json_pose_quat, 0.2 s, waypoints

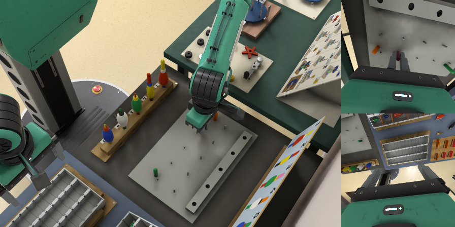R 452 -344 1063, 0 0 -100, 0 -100 0, 110. L 569 77 792, 0 0 -100, 0 -100 0, 11. Base. Camera 858 -423 1797, -33 41 -85, 79 61 -2
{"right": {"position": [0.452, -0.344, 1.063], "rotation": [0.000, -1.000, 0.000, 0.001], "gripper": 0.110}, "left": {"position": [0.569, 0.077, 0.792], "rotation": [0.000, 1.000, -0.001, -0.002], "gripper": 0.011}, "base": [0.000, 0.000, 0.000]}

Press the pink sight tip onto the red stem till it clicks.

{"left": {"position": [0.549, 0.069, 0.821], "rotation": [-0.001, 1.000, 0.000, -0.002], "gripper": 0.000}}
